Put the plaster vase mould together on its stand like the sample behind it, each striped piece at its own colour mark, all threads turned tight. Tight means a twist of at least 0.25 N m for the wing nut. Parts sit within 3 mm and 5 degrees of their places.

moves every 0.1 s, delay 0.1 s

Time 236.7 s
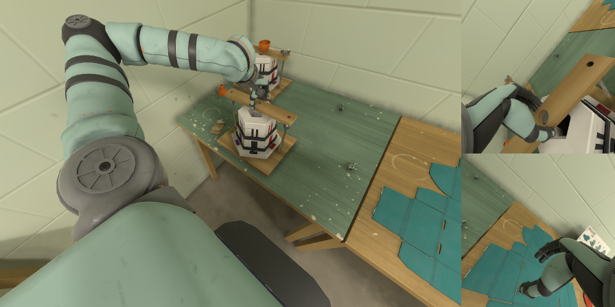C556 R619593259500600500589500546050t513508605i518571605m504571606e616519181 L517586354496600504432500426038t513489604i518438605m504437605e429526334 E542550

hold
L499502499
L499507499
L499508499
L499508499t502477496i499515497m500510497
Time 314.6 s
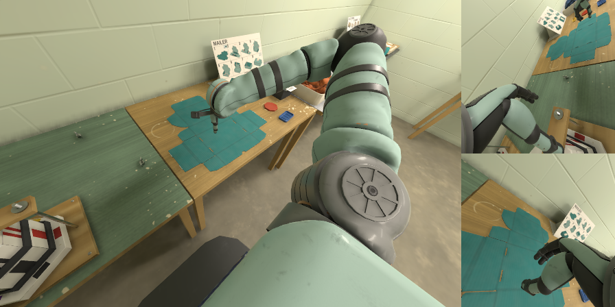C552 R499600357499600499492501600041t513513605i518566605m504566606e568524332 L395572266500600501512501401081t513511603i518412605m503410605e380541173 E458546

R554516529501531499500t500506499i500496499m500497499e512505496 L494475462499484500500
R554516530500533499500t501514498i499490499m500494499e508503497 L494480468499488500500
R553516531500534499500t500499500i500500501m499500500e505504499 L496486476499492500500
R554517531501534499500m500502501e502506501 L498491484499496500500
R554516531501534499500i500505501 L499494492500498500500
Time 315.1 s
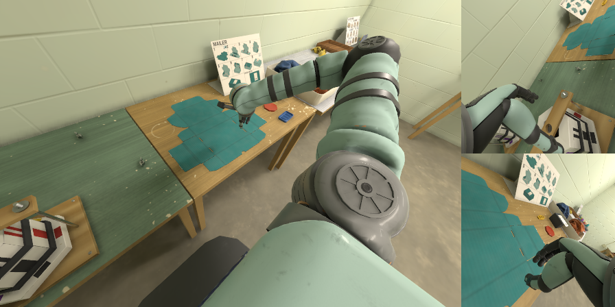C552 R529610374499600499551501586028t513520604i518561605m503562605e576527330 L392562250500600500536500407081t513511603i518412605m503410605e388528155 E458546

R554516530500534499500
R554516530500533500500
R553516530501532500500
R553516530501530499500
R552515529501528499500
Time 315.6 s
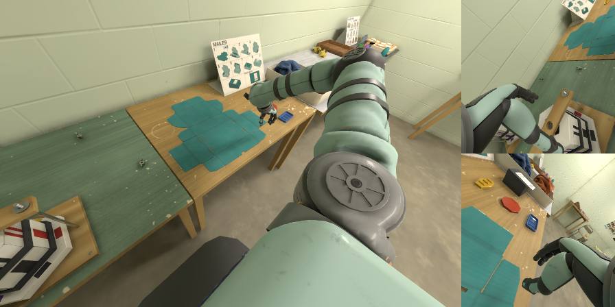C552 R559620390499600499592501539036t513515604i517564606m504564606e575532331 L392561248500600500537500407081t513511603i518412605m503410605e390527153 E458546

R547513526501523499500
R539511522501517500500
R529508516501512500500
R520505511501508500500
R509502506
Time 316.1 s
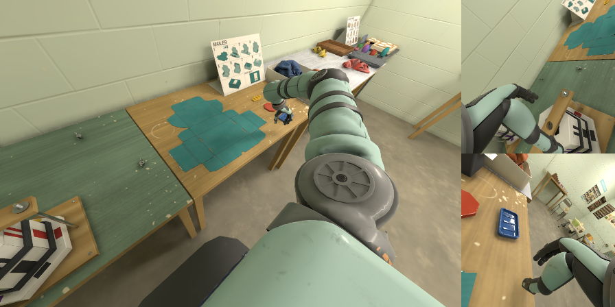C552 R581627402500600499600500505036t513515604i517564606m504564606e567545336 L392561248500600500537500407081t513511603i518412605m503410605e390527153 E458546

hold
hold
hold
hold
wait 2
R499498498
